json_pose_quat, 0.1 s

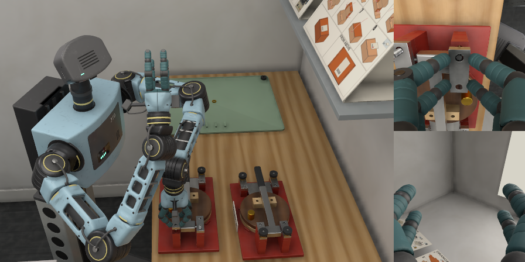R 349 -69 680, -25 60 76, 29 -70 66, 99, tips 19 -58 131, 19 58 131, -19 58 131, -19 -58 131. L 392 -98 125, 0 0 -100, -92 -39 0, 19, tips 19 17 130, 19 -18 131, -19 -18 130, -19 17 130. Base. Camera 806 -1008 1282, -27 73 -63, 94 35 0
{"right": {"position": [0.349, -0.069, 0.680], "rotation": [0.182, 0.071, -0.343, -0.919], "gripper": 0.099, "thumb": [0.019, -0.058, 0.131], "index": [0.019, 0.058, 0.131], "middle": [-0.019, 0.058, 0.131], "ring": [-0.019, -0.058, 0.131]}, "left": {"position": [0.392, -0.098, 0.125], "rotation": [0.001, -0.834, 0.551, -0.002], "gripper": 0.019, "thumb": [0.019, 0.017, 0.130], "index": [0.019, -0.018, 0.131], "middle": [-0.019, -0.018, 0.130], "ring": [-0.019, 0.017, 0.130]}, "base": [0.000, 0.000, 0.000]}

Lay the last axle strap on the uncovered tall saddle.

{"right": {"position": [0.350, -0.069, 0.680], "gripper": 0.100, "middle": [-0.019, 0.057, 0.131]}, "left": {"position": [0.392, -0.097, 0.115], "gripper": 0.004, "thumb": [0.019, 0.009, 0.127], "index": [0.019, -0.004, 0.126], "middle": [-0.019, -0.004, 0.125], "ring": [-0.019, 0.004, 0.125]}}
